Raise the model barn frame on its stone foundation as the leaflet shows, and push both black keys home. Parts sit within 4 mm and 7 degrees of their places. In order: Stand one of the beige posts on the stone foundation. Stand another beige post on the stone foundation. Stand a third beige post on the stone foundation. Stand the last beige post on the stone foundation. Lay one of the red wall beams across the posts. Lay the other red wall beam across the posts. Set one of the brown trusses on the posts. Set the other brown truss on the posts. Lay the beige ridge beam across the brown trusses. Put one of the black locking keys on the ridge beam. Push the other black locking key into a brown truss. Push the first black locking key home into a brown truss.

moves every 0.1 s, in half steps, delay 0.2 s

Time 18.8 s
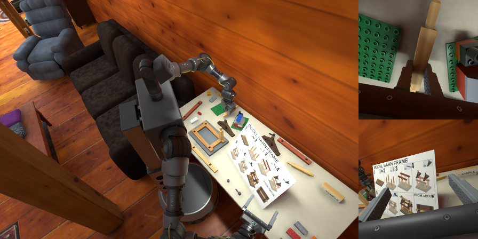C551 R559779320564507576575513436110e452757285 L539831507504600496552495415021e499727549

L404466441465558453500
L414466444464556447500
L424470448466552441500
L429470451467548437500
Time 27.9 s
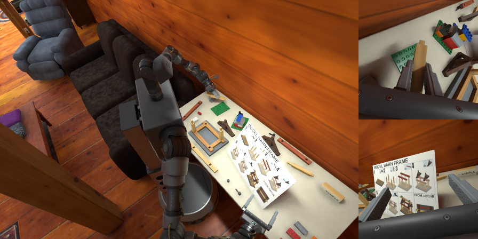C551 R558778321564507576575512436110e452757285 L524818535551569448496442419021e443726576

L466478443462448547500e484488505
L468482444463448545500e484494503
L466482443463448545500
L466484443465448546500
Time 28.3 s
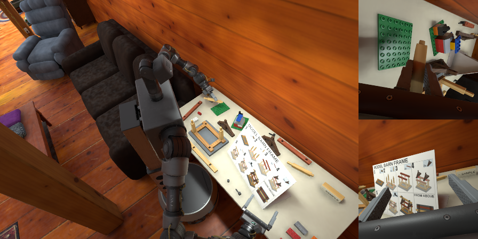C551 R558778321564507576575512436110e452757285 L518814525548571448538430440021e440723577

L464486441464448548500
L466486439466446548500
L464488439466446548500
L463488437468446548500
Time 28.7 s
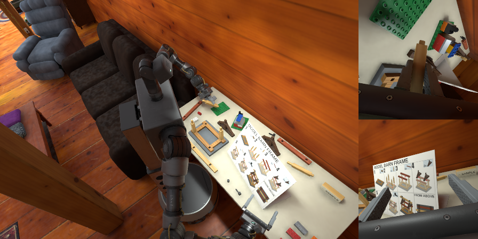C551 R558778321564507576575512436110e452757285 L511811513544573447576438478021e438724577

L463488435469446546500
L461488431469444546500
L457490427471444546500
L455498427473446546500e521524491
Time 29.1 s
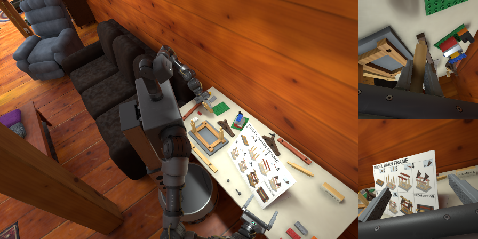C551 R558778321564507576575512436110e452757285 L504809500540575447592467523021e438726576

L459512431475452540500e523532488
L473528454482468527500
L487540481491484513500
L498530498
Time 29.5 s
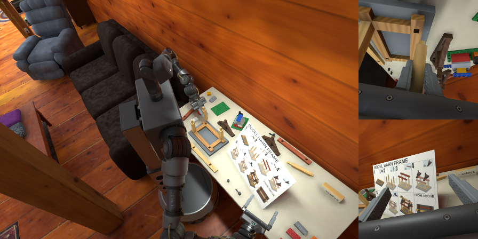C551 R558778320564507576575512436110e452757285 L496811487537576447584497555021e441732574

hold
L500502502
hold
hold
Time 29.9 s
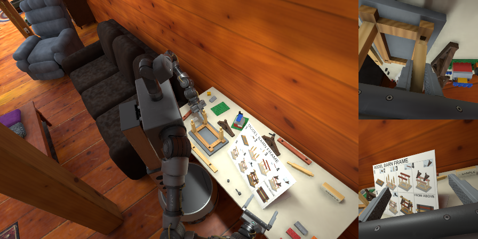C551 R558778321564507576575512436110e452757285 L496815486537576447583499556021e442734573

L500506502
L500512502
L500514502
L502514500
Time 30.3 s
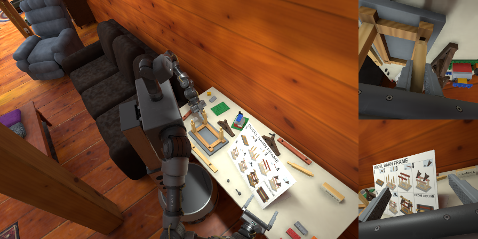C551 R558778321564507576575512436110e452757285 L495816487537576447583499556021e442735573

L502518500
L500520500
L500516500
L500510500
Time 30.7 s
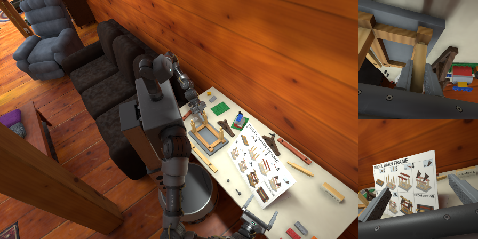C551 R558778320564507576575512436110e452757285 L496820487537576447583499556021e442737572

L500504500
hold
hold
L500504500500500502528
hold
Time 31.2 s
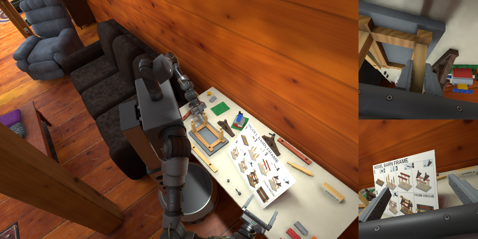C551 R558778320564507576575512436110e452757285 L496821487537576447583499556021e442737572

hold
hold
hold
hold
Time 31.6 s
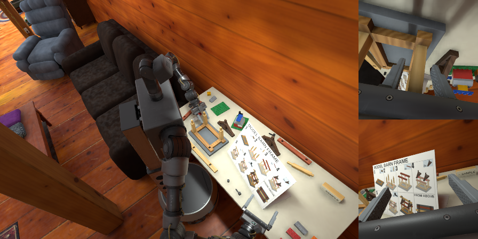C551 R558778321564507576575512436110e452757285 L496821487536577447583500556049e442738572

L496492506
L489478515
L482458531500500498500
L477438544498500496500
L486424559494502494500
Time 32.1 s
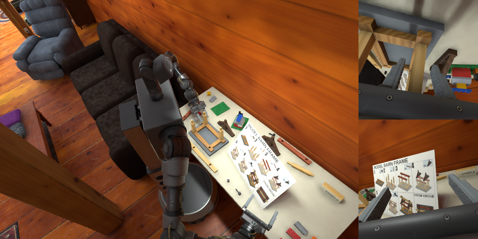C551 R558778321564507576575512436110e452757285 L494817490537577447583500556049e439733574

L507420573491502491500
L528422582489504489500
L538426585487504489500
L542430587487504487500
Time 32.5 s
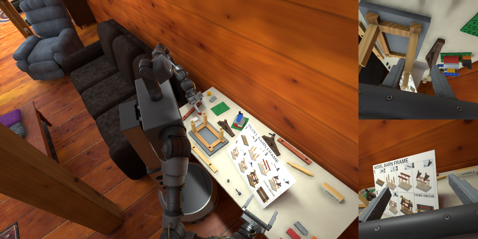C551 R558778320564507576575512436110e452757285 L494801504540571443583498555049e427717578

L543436591487504487500
L541446591489504487500
L542456589491502489500
L534468577493502491500
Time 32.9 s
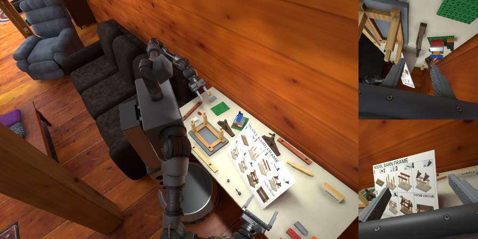C551 R558778320564507576575512436110e452757285 L503788522544562436584495553049e421708579

L528478558494502494500
L516488533
L509494515
hold
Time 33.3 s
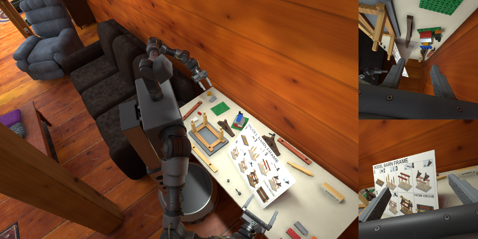C551 R558778321564507576575512436110e452757285 L508783535546558433585493552049e421707579

hold
hold
R500496500 L498498500
R500484500e500484500 L498484500e500482500
R500466500e500466500 L500466500e500464500
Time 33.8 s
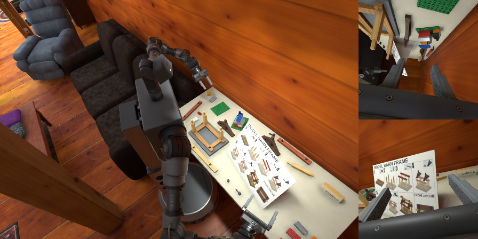C551 R558778321564507576575512436110e452757285 L509783535546558433585493552049e421707579

R500452500e500454500 L500452500e500452500
R500444500e498452498 L500446500e496450500
R500448500e498454498 L500448500e496452500
R500456500e498458500 L500456500e498458500
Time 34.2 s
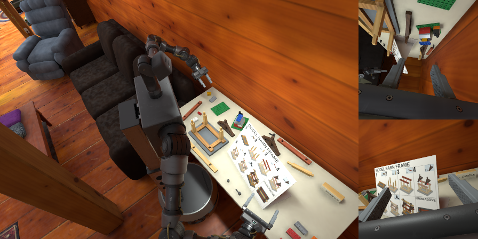C551 R558771320564507576575512435110e452748285 L509775535546558433585493553049e421698579

R500460500e500460502 L500458500e500458500
R500462500e500458502 L500462500e500458500
R500470500e502458502 L500470500e504462500
L500484500e504478500
